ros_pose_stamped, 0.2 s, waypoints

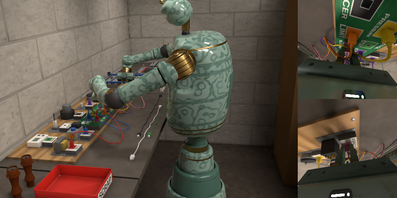R 498 -403 56, 2 58 -82, -100 3 -1, 15. L 503 -77 56, 2 -59 -81, 100 0 2, 15. Base. Camera -90 1532 641, 20 -93 -31, -98 -20 -4
right_pose: {position: {x: 0.4981, y: -0.4028, z: 0.0562}, orientation: {x: -0.665, y: 0.683, z: 0.210, w: 0.220}}
right_gripper: {position: 0.0148}
left_pose: {position: {x: 0.5028, y: -0.0767, z: 0.0562}, orientation: {x: 0.674, y: 0.670, z: -0.212, w: 0.227}}
left_gripper: {position: 0.0148}
base: {forward: 0.0000, left: 0.0000, turn_left: 0.000}

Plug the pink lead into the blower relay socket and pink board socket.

right_pose: {position: {x: 0.4984, y: -0.4018, z: 0.0469}, orientation: {x: -0.666, y: 0.683, z: 0.209, w: 0.213}}
right_gripper: {position: 0.0000}
left_pose: {position: {x: 0.5031, y: -0.0770, z: 0.0465}, orientation: {x: 0.677, y: 0.672, z: -0.208, w: 0.216}}
left_gripper: {position: 0.0000}
base: {forward: 0.0001, left: 0.0000, turn_left: 0.000}
